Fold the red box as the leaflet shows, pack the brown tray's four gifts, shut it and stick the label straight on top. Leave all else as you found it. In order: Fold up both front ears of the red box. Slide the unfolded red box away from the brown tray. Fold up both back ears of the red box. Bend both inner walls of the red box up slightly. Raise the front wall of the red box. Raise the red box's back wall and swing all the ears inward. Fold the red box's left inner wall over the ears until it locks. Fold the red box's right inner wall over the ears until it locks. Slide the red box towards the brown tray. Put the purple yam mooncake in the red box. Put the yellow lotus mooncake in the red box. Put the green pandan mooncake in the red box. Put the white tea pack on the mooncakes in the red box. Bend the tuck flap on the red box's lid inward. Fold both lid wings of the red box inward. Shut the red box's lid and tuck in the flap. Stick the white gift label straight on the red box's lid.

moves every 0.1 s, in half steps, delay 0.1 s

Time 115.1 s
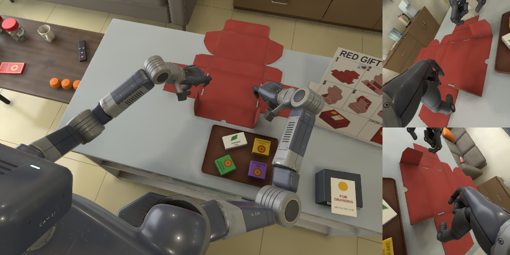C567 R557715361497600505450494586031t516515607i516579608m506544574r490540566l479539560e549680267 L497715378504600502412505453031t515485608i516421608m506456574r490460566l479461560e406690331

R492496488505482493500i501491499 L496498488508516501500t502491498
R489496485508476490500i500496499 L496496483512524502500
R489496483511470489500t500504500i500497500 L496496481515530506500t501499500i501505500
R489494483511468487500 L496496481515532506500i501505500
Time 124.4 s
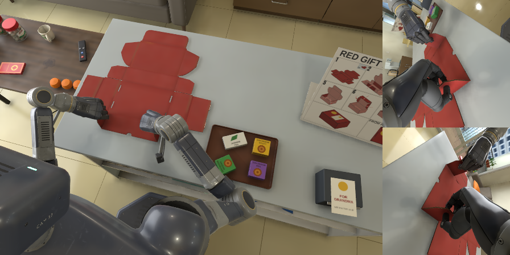C567 R457726345511594533405500530000t517537606i520550608m506545563r490543556l478542551e526703269 L403726359508594533403500523000t518464606i519450606m507455563r490457556l478458551e370714287

hold
Rt502512493i502488491 L501498498t501488494i502510493
Rt501504498i501496497 Lt501496498i501504498
Rt500499500i500501500 Lt500501500i500499500
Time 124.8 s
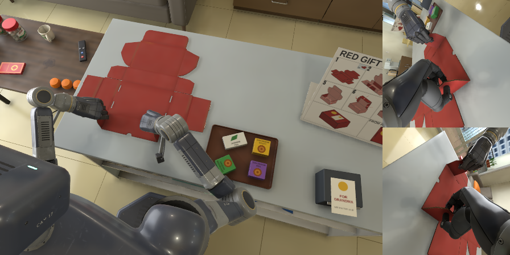C567 R457726345511594533405500530000t517537606i520550608m506545563r490543556l478542551e526703269 L403726359508594533403500523000t518464606i520450606m507455563r490457556l478458551e370714287

Rt500498500i500502501 Lt500502500i500498500
Rt500496500i500503501 Lt500504500i499496500
Rt500495501i499504500 Lt500505500i499496500
Rt499489500i498515499m500499505r500498503l500499504 Lt500510501i498486501m500501505r500500503l500501503
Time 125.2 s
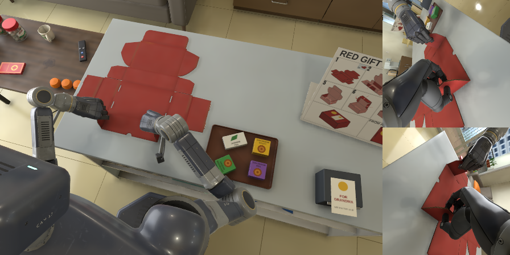C567 R458726345511594533405500530000t518534606i520552609m506545563r490543556l478542551e526703269 L403726359508594533403500523000t518466606i520447606m507455563r490457556l478458551e370714287

Rt499491499i497517499m500498507r500499503l500499503 Lt499510501i498485501m500502507r500501504
Rt499494500m500498507r500498506l501498506 Lt499505501i498488501m500501507r500502507l501502506
Rt500499500i499505500m500500506r500500504l501500503 Lt499501499m500500506r500501504l500501503
Rm500500504r500500504l500500503 Lr500500503l500500502
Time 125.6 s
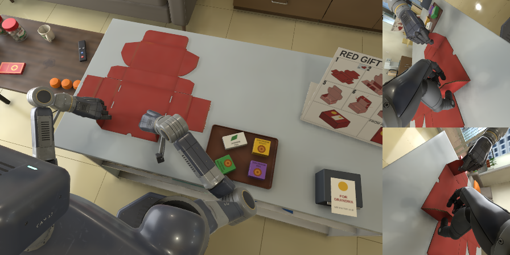C567 R457726345511594533405500530017t516523606i517570608m506543570r490541561l478540556e526703269 L403726359508594533403500523018t517477607i517431608m507457571r490459562l479460556e370714287

Rr500500502l500500502 L501496498t500500499r500500502l500500502
R499494497m500500501r500500502 L501492498m500500501
R499480497m500500501 L499480497r500500502
R501464498r500499501l501500501 L498466499500498500500r500500502l501500502
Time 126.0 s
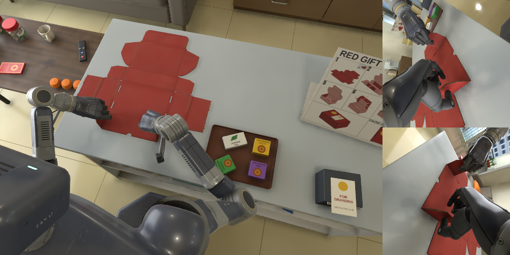C567 R457725345511594533405500530017t517524606i517570608m506543573r490541564l478540558e526703269 L403725359508594533403500523018t517476606i517430608m507457574r490459564l478461558e370714288

R506446502499504502500r500499501 L496448505498494499500
R514436508497510503500r500499501l500499501 L493436512496490499500r500501501
R528450515493520506500 L488450525492480499500
R538472523491528507500 L483470539488472498500
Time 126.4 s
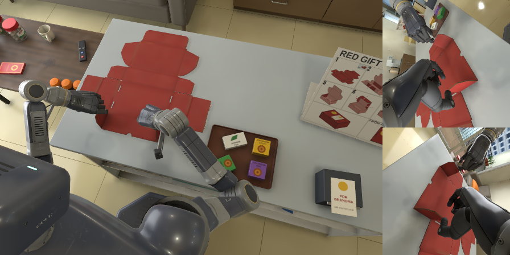C567 R459715345511594532406500533017t517524606i517570608m506543574r490540566l479539559e528699275 L402715361507594532402500519018t517476606i517430608m507457574r490459566l479461560e365712294

R546484526490534509500 L478484545486468497500
R546490526489534511500 L478490545486468497500
R546494526490532509500 L478494545486466497500e481482527
R546494526488532508500 L479494543486468497500
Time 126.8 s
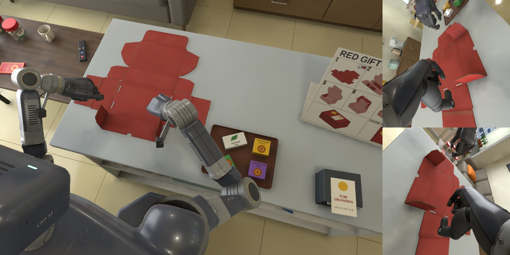C567 R469711351510597520418496557017t517524606i517570608m506543574r490540566l478539560e529698276 L397711371502598522400503493018t517476606i517430608m507457574r490460566l479461560e360707304

R536496522491528507500 L480496535490474498500
R526498516494520504500 L486498525494480500500
R515498506497510501500 L493498512496488499500
hold
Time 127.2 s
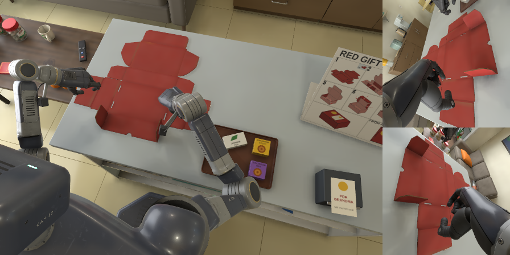C567 R476710356508599512430497571017t517524606i517570608m506543574r490540566l478539560e529697277 L393710378500599514403503475018t517476606i517430608m507457574r490460566l479461560e358705307

hold
R501500498
B500501500
L501500498 B497509500
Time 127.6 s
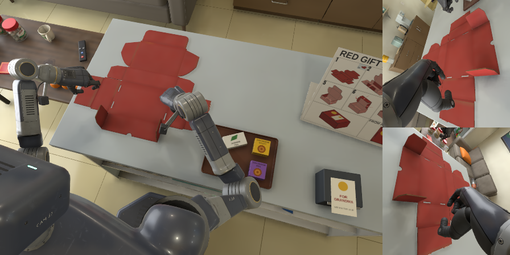C567 R477710356509599512430497571017t517524606i517570608m506543574r490540566l478539560e529697277 L393710378500599514403504474018t517476606i517430608m507457574r490460566l479461560e358705307

B493523499
R493498497500500500500 B489533499
B489534499
B492525500
